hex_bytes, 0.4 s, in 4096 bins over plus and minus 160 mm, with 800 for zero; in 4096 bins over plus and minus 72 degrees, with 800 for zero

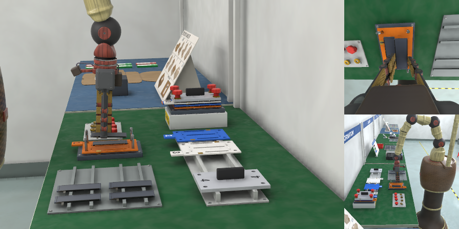R -204 398 1585, -8 100 4, 12 5 -99, 37. Base. Camera 1277, -1 22 97, 100 2 0

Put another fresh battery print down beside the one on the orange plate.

8128058FA8097F37FEC6C800800800
